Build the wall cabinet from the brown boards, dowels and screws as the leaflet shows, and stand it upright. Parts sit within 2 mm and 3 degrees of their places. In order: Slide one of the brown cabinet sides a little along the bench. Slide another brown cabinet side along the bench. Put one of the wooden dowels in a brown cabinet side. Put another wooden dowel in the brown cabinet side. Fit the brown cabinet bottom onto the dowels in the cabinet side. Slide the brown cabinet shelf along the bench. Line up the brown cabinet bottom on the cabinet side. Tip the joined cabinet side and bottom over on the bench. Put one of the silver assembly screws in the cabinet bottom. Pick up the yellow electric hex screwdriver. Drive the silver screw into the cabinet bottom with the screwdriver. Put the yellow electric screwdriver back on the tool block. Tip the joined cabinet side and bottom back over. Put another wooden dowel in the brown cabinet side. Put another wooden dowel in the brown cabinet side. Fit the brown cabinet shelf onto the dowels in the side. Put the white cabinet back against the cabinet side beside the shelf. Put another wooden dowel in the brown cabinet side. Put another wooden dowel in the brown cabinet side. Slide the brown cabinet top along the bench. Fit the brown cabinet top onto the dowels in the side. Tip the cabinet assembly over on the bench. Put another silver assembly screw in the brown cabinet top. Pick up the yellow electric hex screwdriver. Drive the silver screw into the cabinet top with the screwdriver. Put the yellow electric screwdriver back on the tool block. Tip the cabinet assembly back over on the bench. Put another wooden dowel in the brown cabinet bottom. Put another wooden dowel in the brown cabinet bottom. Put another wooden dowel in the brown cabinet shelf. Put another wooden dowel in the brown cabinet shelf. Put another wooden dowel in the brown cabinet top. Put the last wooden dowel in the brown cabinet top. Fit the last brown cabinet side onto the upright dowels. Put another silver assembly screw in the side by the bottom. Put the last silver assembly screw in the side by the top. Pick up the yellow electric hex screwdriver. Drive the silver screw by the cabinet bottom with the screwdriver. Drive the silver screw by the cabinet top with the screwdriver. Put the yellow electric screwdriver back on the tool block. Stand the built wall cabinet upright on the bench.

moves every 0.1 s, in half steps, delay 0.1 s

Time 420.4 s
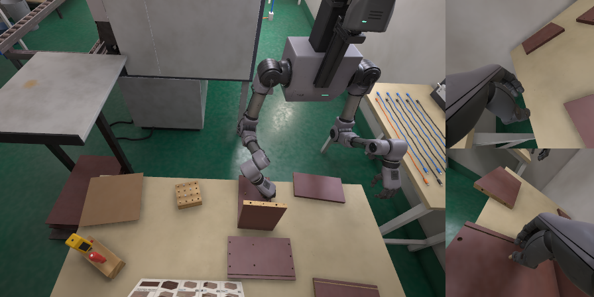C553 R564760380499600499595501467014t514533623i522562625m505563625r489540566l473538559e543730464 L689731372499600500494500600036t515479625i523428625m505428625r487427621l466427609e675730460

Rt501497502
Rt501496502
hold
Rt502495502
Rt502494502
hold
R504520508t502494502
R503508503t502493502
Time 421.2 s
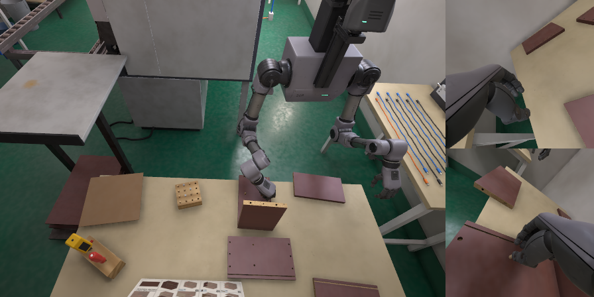C553 R564760380499600499595501468014t515533624i522562625m505563625r489540566l473538559e543730464 L689731372499600500494500600036t515479625i523428625m505428625r487427621l466427609e675730460

R504492498
R503468497t502494501
R500448497t500498500
R498462499t499503499
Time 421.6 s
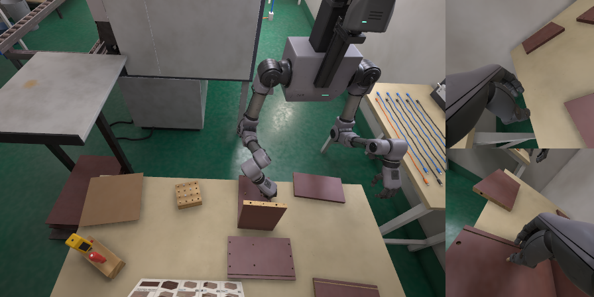C553 R565754380500600500595500468020t516527626i522562625m505563625r489540566l473538559e542730461 L689731373499600500494499600036t515479625i523428625m505428625r487427621l466427609e675730460

Rt499504499
R502500501
hold
hold
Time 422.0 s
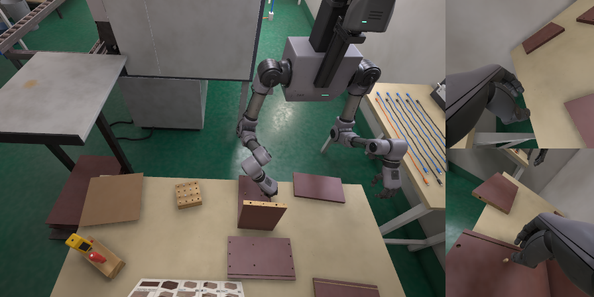C553 R565752380500600500595500467017t516530625i522562625m505563625r489540566l473538559e541729461 L689731373499600500494499600036t515479625i523428625m505428625r487427621l466427609e675730460

B497499494
B491498484
B485496471
B480494460
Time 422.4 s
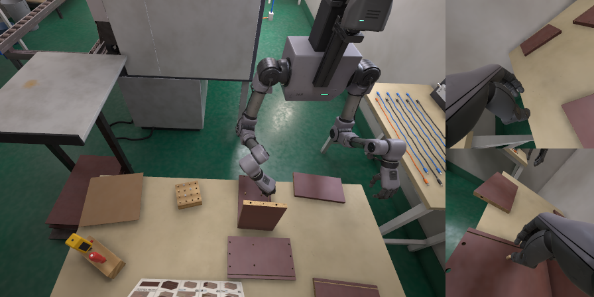C553 R559752385500600500593500463017t516531625i522562625m505563625r489540566l473538559e539729467 L683731372499600501499499600036t515479625i523428625m505428625r487427621l466427609e673730460

B475493449
B471493441
B467492433
B463491428
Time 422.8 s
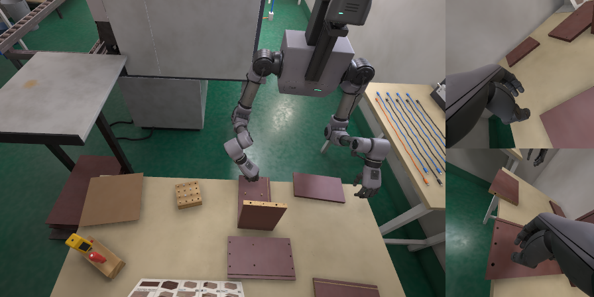C553 R539752408500600500585500448017t516531625i522562625m505563625r489540566l473538559e533729492 L659731374499600501516499599036t515479625i523428625m505428625r487427621l466427609e664730463

B461491424
B460491421
B462491422
B463491424
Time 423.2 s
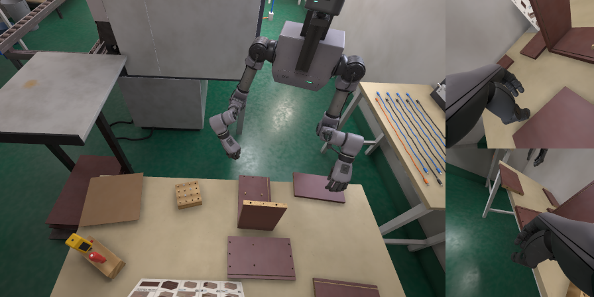C553 R519752445500600500571500429017t516531625i522562625m505563625r489540566l473538559e533729528 L628731384500600501539499592036t515479625i523428625m505428625r487427621l466427609e654730468

B464492428
B466492434
B470493440
B475494449
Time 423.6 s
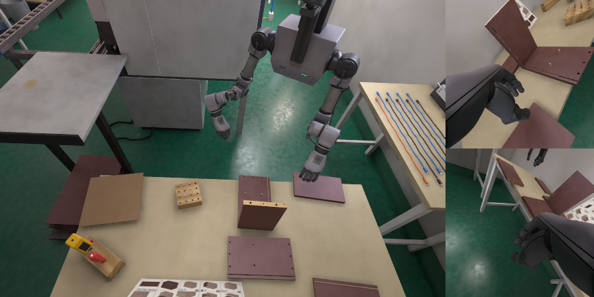C553 R510752479500600500555500417017t516531625i522562625m505563625r489540566l473538559e540729558 L604732398500600501556499583036t515479625i523428625m505428625r487427621l466427609e646730475

B479494457
B485495469
B491497482
hold
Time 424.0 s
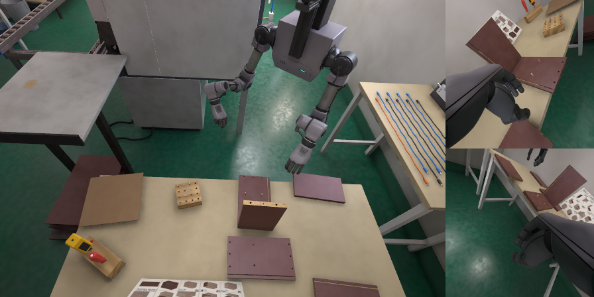C553 R507752497500600500547500412017t516531625i522562625m505563625r489540566l473538559e545729572 L594732406500600501564499577036t515479625i523428625m505428625r487427621l466427609e643730479

hold
hold
hold
hold
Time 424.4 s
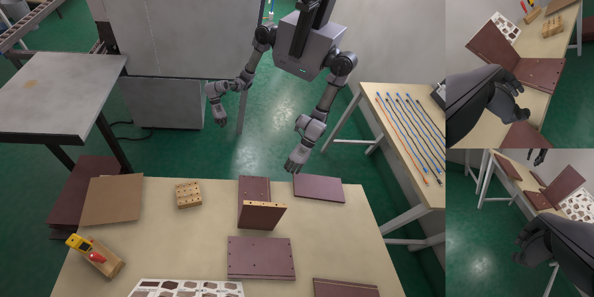C553 R507752496500600500547500412017t516531625i522562625m505563625r489540566l473538559e546729571 L593731406500600501564499577036t515479625i523428625m505428625r487427621l466427609e643730479

hold
hold
L513510506492496504500t500502500i500498500m500498500r500498500l500498500
L529520512484492507500t500503500i500497500m500497500r500497500l499497500
L543530520477488509500
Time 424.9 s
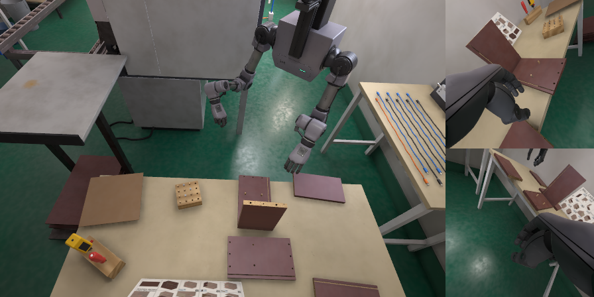C553 R507752496500600500547500412017t516531625i522562625m505563625r489540566l473538559e546729571 L595733406498600497563504578038t515480625i523427625m505427625r487426621l466426609e648731485

L550536521471486512500
L552538522470486514500
L554538522470486514500
L554538522468484513500
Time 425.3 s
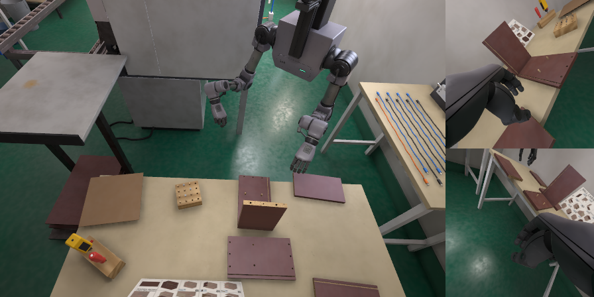C553 R507752496500600500547500412017t516531625i522562625m505563625r489540566l473538559e546729571 L605740410490597476553525581042t515482624i523425625m505425625r487424622l466424609e666730506

L553536521470484511500
L549536520473486511500
L544532516475486511500
L538528514477488509500
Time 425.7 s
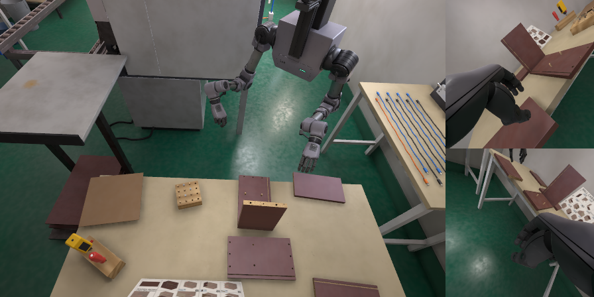C553 R508752496500600500547500412017t516531625i522562625m505563625r489540566l473538559e546729571 L617747413486589456541546579042t515482624i523425625m505425625r487424622l466424609e680723521

L531526516479492509500
L527526515482494509500
L528526510482492509500
L537530512478488510500
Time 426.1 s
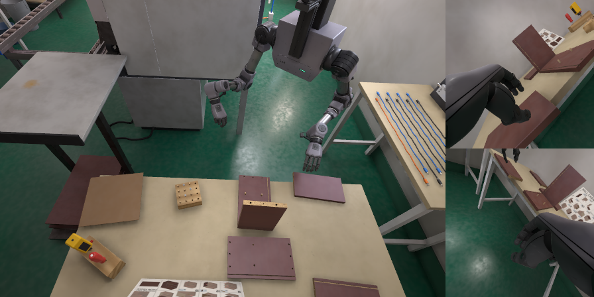C553 R508752496500600500547500412017t516531625i522562625m505563625r489540566l473538559e546729571 L624752416485580442533559573042t515482624i523425625m505425625r487424622l466424609e697715517

L543534518473488514500
L546536520470488514500
L549536520470486514500
L547538519470486514500
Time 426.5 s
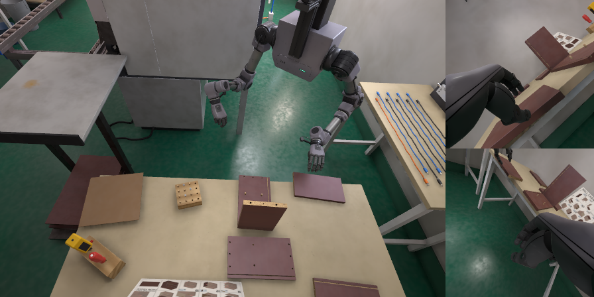C553 R508752496500600500547500412017t516531625i522562625m505563625r489540566l473538559e546729571 L633759419485565426521575562042t515482624i523425625m505425625r487424622l466424609e703712515

L546538520471486512500
L538532517475488511500
L529526512482492509500
L516514506491496505500
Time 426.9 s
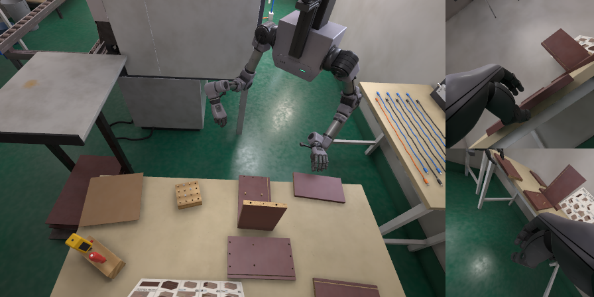C553 R508752496500600500547500412017t516531625i522562625m505563625r489540566l473538559e546729571 L642766422487548413508588547042t515482624i523425625m505425625r487424622l466424609e699715515

hold
hold
L500500500
hold
hold
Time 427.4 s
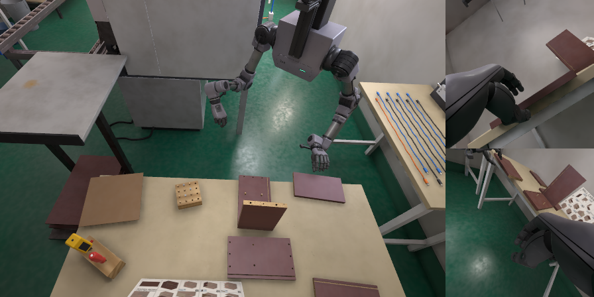C553 R508752496500600500547500412017t516531625i522562625m505563625r489540566l473538559e546729571 L644767423487546412507589545042t515482624i523425625m505425625r487424622l466424609e699715515

L499506486
L496510471
L493512458
L493512455500498500500
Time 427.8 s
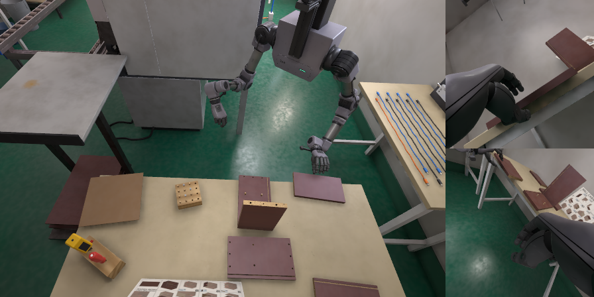C553 R507752496500600500547500412017t516531625i522562625m505563625r489540566l473538559e546729571 L643769417487545412507589545042t515482624i523425625m505425625r487424622l466424609e697717511

L493506458
L495502462
L497500469
L496500476
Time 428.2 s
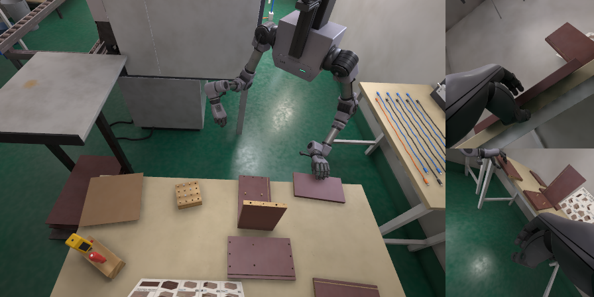C553 R508752496500600500547500412017t516531625i522562625m505563625r489540566l473538559e546729571 L642770409488545412506589545042t515482624i523425625m505425625r487424622l466424609e695719505

L497500487
hold
hold
Lt500497500i500502500m500501500r500502500l500502500
Lt500494500i500505500m500505500r500505500l501505500
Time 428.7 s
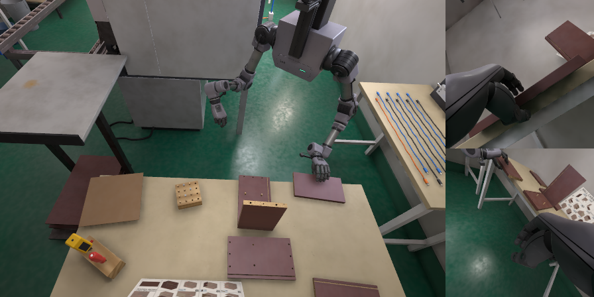C553 R508752496500600500547500412017t516531625i522562625m505563625r489540566l473538559e546729571 L642770408488546412506589545042t515482624i523425625m505425625r487424622l466424609e695720504

Lt500494500i500505500l501505500
Lt500495500i499505500m500505500r500505500l501505500
Lt500496500i499505500m500505500r500505500l501505500
Lt500496500i499505500m500505500r500505500l501505500
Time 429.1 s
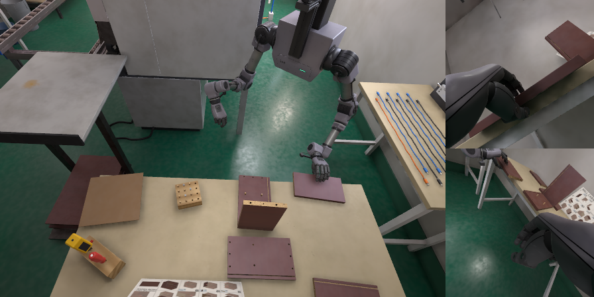C553 R508752496500600500547500412017t516531625i522562625m505563625r489540566l473538559e546729571 L642770408488546412506589545029t515475625i522431626m505431625r487431621l467430609e695720504

Lt500496500i499506500m500505500r500505500l501505500
Lt500495500i499506500m500505500r500505500l501505500
Lt500499500i500502500m500501500r500505500l501505500
Lt502477492i499513496m500506498r500504500
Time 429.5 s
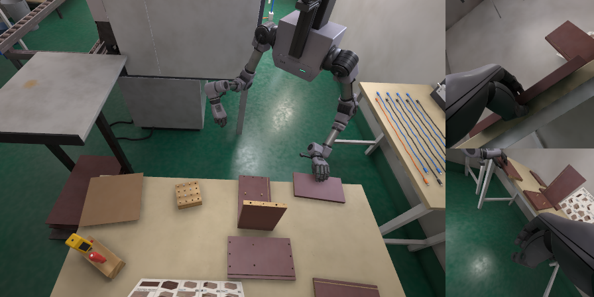C553 R508752496500600500547500412017t516531625i522562625m505563625r489540566l473538559e546729571 L642769408488545412506589545022t515472625i522435626m505435626r488437622l469437609e695720504

L500502500500500500500t506456477i498524489m500512494r500506498
Lt509447463i497532483m500517491r501509497
Lt508451467i497532483m500518491r501510496
Li497533483m500520491l500501500
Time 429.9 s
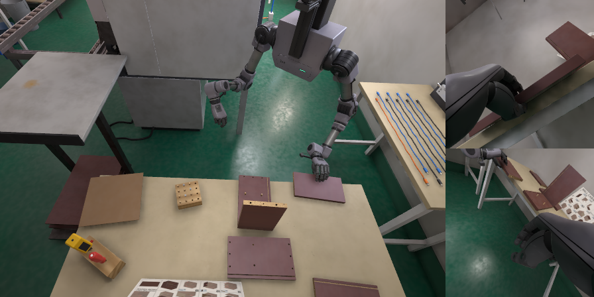C553 R508752496500600500547500412017t516531625i522562625m505563625r489540566l473538559e546729571 L642769407488544411506590543016t515466622i522436625m505434625r488436622l469439609e694720503

Lt508453468r501511496
hold
hold
hold
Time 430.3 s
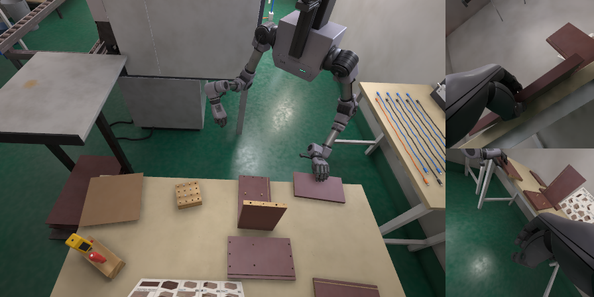C553 R508752496500600500547500412017t516531625i522562625m505563625r489540566l473538559e546729571 L642769407488542410506591542015t515465622i522435625m505434625r488436622l469440609e694720503

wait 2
L500498500508500499500
L498490499511500499500
L500480497513500500500t508454469i497534483m500520490
L500472494513500500500
